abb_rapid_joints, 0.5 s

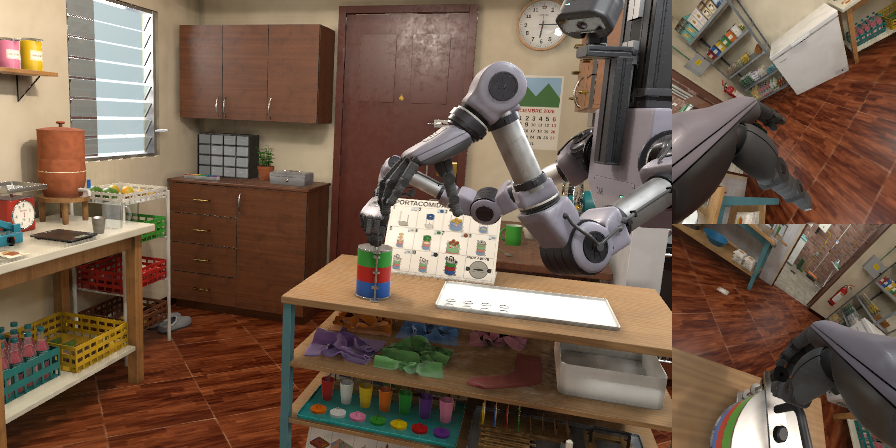R joints 44 33 67 61 -99 -62, 588 -446 977, 0 1 -100, 51 86 1, 18, tips 15 30 124, 22 64 125, 5 62 125, -12 43 55, -28 40 51. L joints 57 26 95 27 -115 3, 592 425 1214, 0 0 -100, -100 0 0, 96, tips 15 12 123, 26 -105 124, 5 -106 125, -16 -106 122, -40 -102 103. Torso joints 789. Base. Camera 742 1395 1357, -1 -98 -18, -100 1 4
T_ROB_R: MoveAbsJ [44.3,33.0,66.5,61.3,-99.4,-62.2], vmax, fine, tool0;
T_ROB_R: g_MoveTo 18.0;
T_ROB_R: Set_thumb [15.4,29.8,123.7];
T_ROB_R: Set_index [22.0,63.9,125.3];
T_ROB_R: Set_middle [5.0,61.7,124.9];
T_ROB_R: Set_ring [-11.8,42.8,55.5];
T_ROB_R: Set_little [-27.7,40.1,50.7];
T_ROB_L: MoveAbsJ [56.9,26.4,95.2,27.4,-114.6,2.5], vmax, fine, tool0;
T_ROB_L: g_MoveTo 96.0;
T_ROB_L: Set_thumb [15.0,12.0,123.1];
T_ROB_L: Set_index [25.9,-105.4,124.4];
T_ROB_L: Set_middle [5.0,-106.2,125.3];
T_ROB_L: Set_ring [-16.1,-106.3,121.7];
T_ROB_L: Set_little [-39.7,-102.0,103.2];
Set_torso [788.7];
Set_base [0.0,0.0,0.0];

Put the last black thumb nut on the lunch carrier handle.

T_ROB_R: MoveAbsJ [44.0,32.8,66.0,61.1,-98.7,-62.9], vmax, fine, tool0;
T_ROB_R: g_MoveTo 3.2;
T_ROB_R: Set_thumb [17.3,44.5,119.0];
T_ROB_R: Set_index [21.0,54.8,123.0];
T_ROB_R: Set_middle [5.0,56.7,122.9];
T_ROB_R: Set_ring [-11.6,42.6,55.6];
T_ROB_R: Set_little [-27.3,39.3,51.4];
Set_base [0.0,0.1,0.0];
